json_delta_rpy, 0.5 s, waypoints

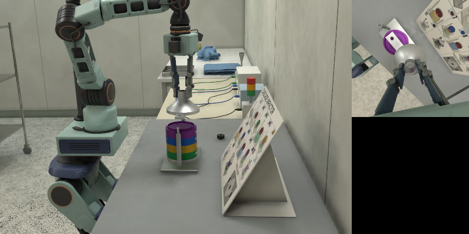R 379 -238 1133, 1 -1 -100, 91 -41 1, 31. Base. Camera 501 -1590 1442, -10 95 -28, 99 10 -4

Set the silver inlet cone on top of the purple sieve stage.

{"arm": {"position": {"x": -15.6, "y": 73.7, "z": -34.7}, "rotation": {"roll": 0.3, "pitch": 0.0, "yaw": 0.8}, "grip": 0.16}}
